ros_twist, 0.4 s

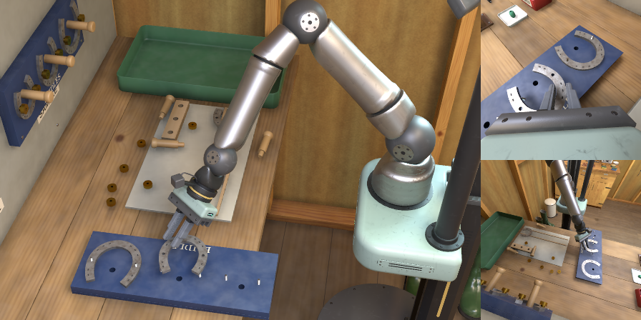R 559 280 80, 42 53 -74, 78 -62 0, 20. Base. Camera 193 1322 1373, 14 -71 -69, -98 -19 0

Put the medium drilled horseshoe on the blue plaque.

twist: {linear: {x: 0.000, y: 0.046, z: -0.004}, angular: {x: 0.00, y: 0.00, z: -0.20}}
gripper: {position: 0.000}
cmd_vel: {linear: {x: 0.000, y: 0.000}, angular: {z: 0.000}}
